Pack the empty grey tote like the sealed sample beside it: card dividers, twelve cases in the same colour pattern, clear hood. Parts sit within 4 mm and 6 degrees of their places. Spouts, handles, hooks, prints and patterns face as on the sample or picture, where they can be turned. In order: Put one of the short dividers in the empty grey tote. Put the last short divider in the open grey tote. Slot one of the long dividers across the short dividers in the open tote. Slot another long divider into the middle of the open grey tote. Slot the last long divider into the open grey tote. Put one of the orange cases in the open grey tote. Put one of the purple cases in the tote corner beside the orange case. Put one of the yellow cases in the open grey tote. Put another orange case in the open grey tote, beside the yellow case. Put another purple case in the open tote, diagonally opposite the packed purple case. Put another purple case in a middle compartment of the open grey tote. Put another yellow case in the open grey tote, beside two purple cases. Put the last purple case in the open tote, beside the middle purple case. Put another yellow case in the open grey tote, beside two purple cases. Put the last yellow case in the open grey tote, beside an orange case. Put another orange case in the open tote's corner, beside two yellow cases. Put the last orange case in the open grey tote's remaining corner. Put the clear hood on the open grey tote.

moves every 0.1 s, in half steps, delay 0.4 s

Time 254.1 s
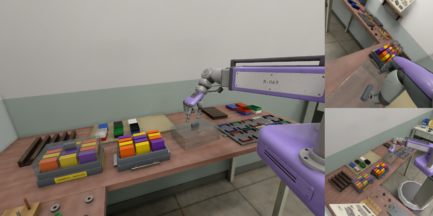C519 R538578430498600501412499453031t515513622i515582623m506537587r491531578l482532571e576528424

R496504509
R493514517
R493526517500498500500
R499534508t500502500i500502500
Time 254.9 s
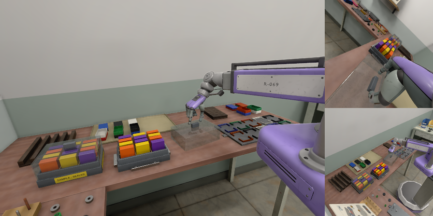C519 R539584433500600500410500457031t515513622i515582623m506537587r491531578l482532571e575532427

hold
hold
Rt499496500i499498500
hold
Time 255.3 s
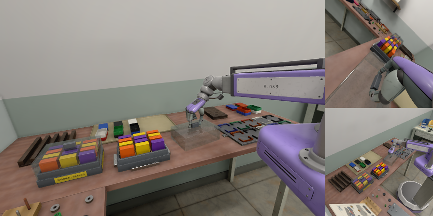C519 R539588433500600500410500457025t515517622i516579623m506537587r491531578l482532571e575534427

Rt500497500i500499500
Ri500498500
Ri500495500
Ri500492500
Rt500502500i500495500
Rt500507499i501491499m500499499r500500498l501500499
Rt501513498i502488498m500498496r500499496l501499496
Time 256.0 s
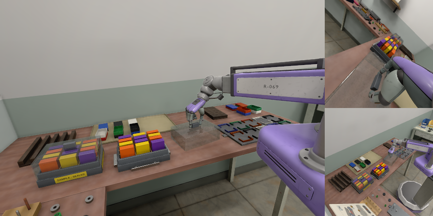C519 R539588433500600500410500457027t515514622i515575623m506537587r491531578l482532571e575534426

Rt501517497i502483497l502499496
Rm500498496r500499496l502499496
Rt501517497m501498496r500499496l502500496
Rm501498496r500499496l501499496
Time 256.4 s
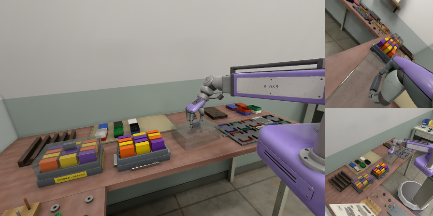C519 R539588433500600500410500457023t515515622i515570623m506536586r491531578l482532570e575534426

R502494498m500499496r500499496l501499496
R502484498m500499496r500499496l501499496
R500466498m500499496r500499496
R500444500m500499496r500499496l500500498
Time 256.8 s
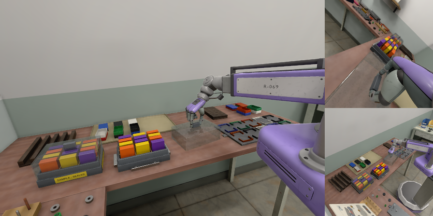C519 R539588433500600500410500457021t515515622i515569623m507533580r492530573l483531563e575534426

R500424498502500502500m500499496r500499496
R497406495506502503500
R480402486509502506500m500500497r500500496l500501499
R450412472509504506500
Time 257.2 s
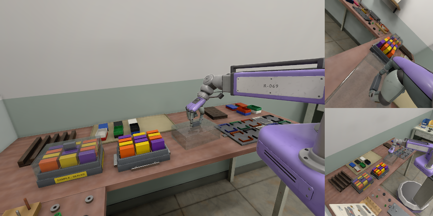C519 R539584433500600500410500457020t515516622i515569623m507532576r492529569l484530560e575530426

R422432459503506505500
R405456452496506499500m500501498r500501498l501500500
R398472448491506496500
R392486447491506496500
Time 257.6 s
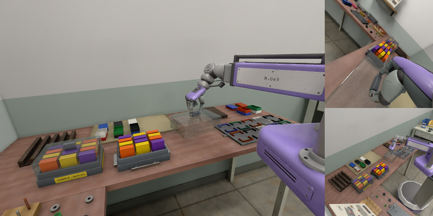C519 R536567432498600504409500458020t515516622i515569623m507532572r492528566l483530558e573516422

R392490447494508499500
R390494445498508500500
R389494443500508502500
R387494442500508502500
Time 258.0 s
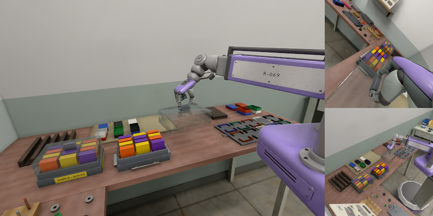C519 R518559423499600502408500462020t515516622i515569623m507533570r492529564l483531557e557511416

R390494445500508502500
R396496448500506502500
R405500454500506502500
R422508461
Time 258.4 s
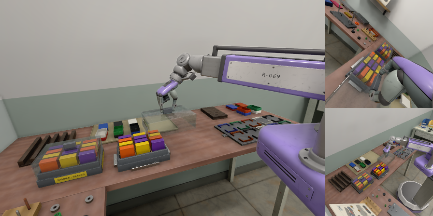C519 R497559412501600500406501466020t515516622i515569623m507533570r492529564l483531557e539511407

R444512471
R472510487500502502500
hold
R502498500
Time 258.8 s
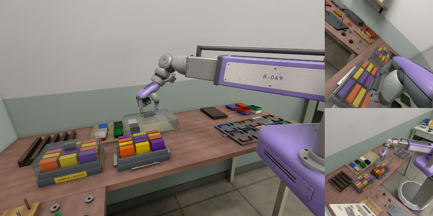C519 R477559403501600500405501470020t515516622i515569623m507533570r492529564l483531557e522511400

hold
hold
R500506500
R496516501
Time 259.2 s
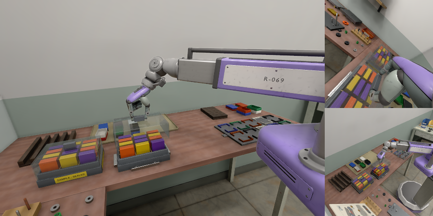C519 R472561400500600500404500471020t515516622i515569623m507533570r492529564l483531557e519512399

R496530501
R498536500
R502540498
R502536498
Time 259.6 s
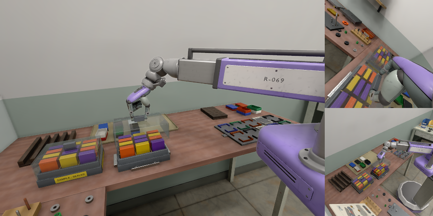C519 R471562400500600500404500471020t515516622i515569623m507533570r492529564l483531557e519514399

R502530500
R502524500
R502518500
R502514500
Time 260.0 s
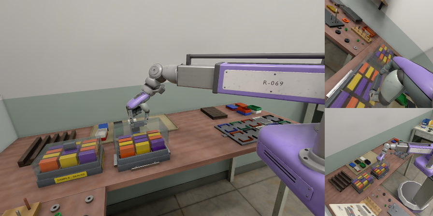C519 R471569400500600500404500471020t515516622i515569623m507533570r492529564l483531557e518520399

R502508500
hold
hold
hold
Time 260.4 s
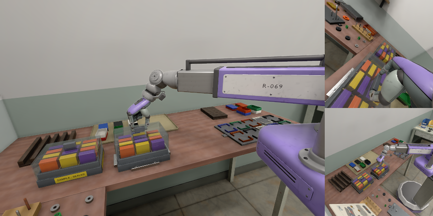C519 R471574400500600500404500471020t515516622i515569623m507533570r492529564l483531557e518524399

R500504498498500500500t501510498i501490498
R500512500496500497500t500502500i500498500r500500499
R500518500t500499500i500501500r500500501
R502516500498500498500r499500500
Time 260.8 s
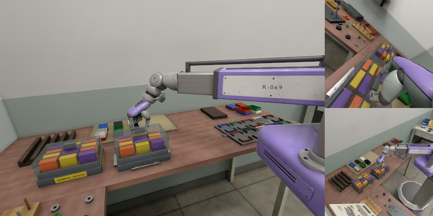C519 R471576400500600500404500471020t515516622i515569623m507533570r492529564l483531557e518525399

R502514498t500499500i500501500r500500499
R502512500r500500499
Rt500496500i500504500
R502500500t500494500i500510500m500501505r500500503l500500506
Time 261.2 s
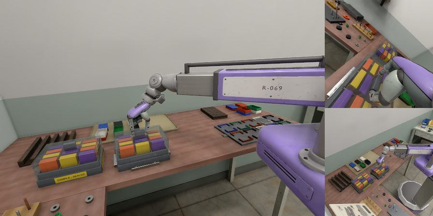C519 R470579400501600498404501471023t515514622i515571623m507533570r492529565l483531557e517527400

Ri500510500m500501510r499499506l499500505
Rt500499500m500500510r499502508l499501509
Rt500502500m499502508r499502506l500501506
R502488500t500503500m499503505r500501504l500501503
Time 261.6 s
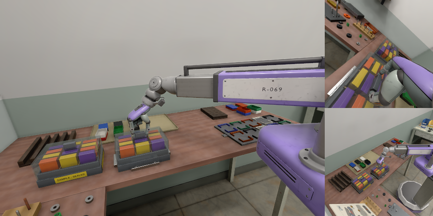C519 R470580400502600498404501471027t515511622i515574623m507533570r493529565l483531557e517528400

R502472500t500503500m499503505r500501503l500501502
R502454500t500503500m500501503r500501503l500501502
R502440498l500501505
R502430498m500500502
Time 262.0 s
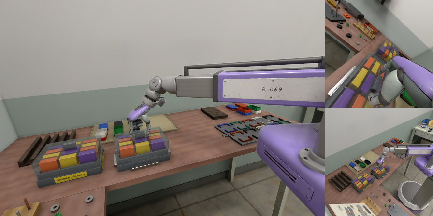C519 R470580400502600498404501471034t515509622i515582623m506534582r492530574l482531566e517528400

R502426498l500501502
R502430500l500500501
R502440500
R502460500
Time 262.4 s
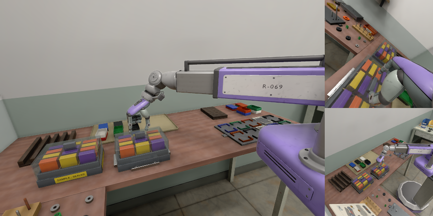C519 R470571400502600498404501471032t515512622i515583623m506536585r492531577l482532569e517520400

R502480500
hold
hold
hold
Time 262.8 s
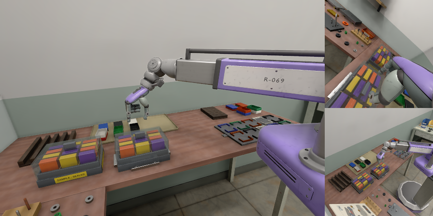C519 R470559400502600498404501471031t515513622i515583623m506536587r492531578l482532570e517510400

hold
hold
hold
hold
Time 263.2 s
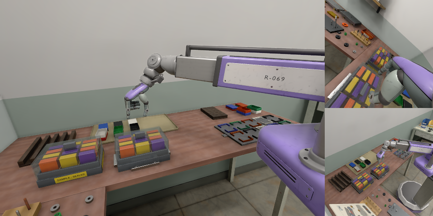C519 R470558400502600498404501471031t515513622i515583623m506536587r492531578l482532570e517510400

hold
hold
hold
hold
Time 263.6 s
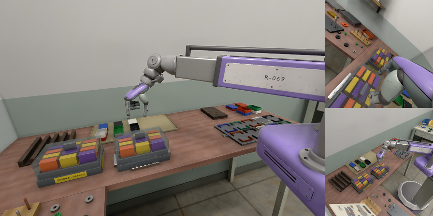C519 R470558400502600498404501471031t515513622i515583623m506536587r492531578l482532570e517510400

hold
hold
hold
hold
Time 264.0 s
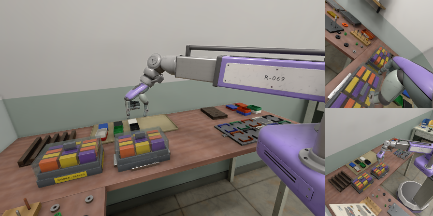C519 R470558400502600498404501471031t515513622i515583623m506536587r492531578l482532570e517510400

done
